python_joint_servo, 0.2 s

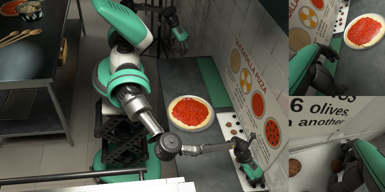R joints 66 64 -74 75 46 -63 74, 569 -508 1, 1 3 -100, 64 -77 -1, 26, tips 16 18 106, 16 75 108, 6 43 74, -10 40 66, -22 39 60. L joints 114 89 -89 138 108 -67 -3, 330 190 236, 1 1 -100, -59 81 0, 62, tips 15 -8 124, 24 -85 125, 6 -86 125, -9 -40 66, -21 -39 59. Torso joints 309. Base. Camera 32 -1015 1162, 6 68 -73, 100 -9 -1
right.servo_j([1.160, 1.118, -1.299, 1.311, 0.805, -1.091, 1.284])
right.gripper.move(0.026)
right.move_thumb(0.016, 0.018, 0.106)
right.move_index(0.016, 0.075, 0.108)
right.move_middle(0.006, 0.043, 0.074)
right.move_ring(-0.010, 0.040, 0.066)
right.move_little(-0.022, 0.039, 0.060)
left.servo_j([1.990, 1.552, -1.546, 2.416, 1.885, -1.169, -0.049])
left.gripper.move(0.062)
left.move_thumb(0.015, -0.008, 0.124)
left.move_index(0.024, -0.085, 0.125)
left.move_middle(0.006, -0.086, 0.125)
left.move_ring(-0.009, -0.040, 0.066)
left.move_little(-0.021, -0.039, 0.059)
torso.move(0.309)
base.move(0.000, 0.000, 0.000)

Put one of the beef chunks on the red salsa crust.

right.servo_j([1.160, 1.117, -1.299, 1.310, 0.805, -1.091, 1.283])
right.gripper.move(0.019)
right.move_thumb(0.017, 0.025, 0.106)
right.move_index(0.017, 0.068, 0.108)
right.move_middle(0.006, 0.044, 0.075)
right.move_ring(-0.010, 0.040, 0.067)
right.move_little(-0.021, 0.039, 0.060)
left.move_index(0.024, -0.086, 0.125)
left.move_ring(-0.010, -0.040, 0.065)
left.move_little(-0.020, -0.039, 0.059)
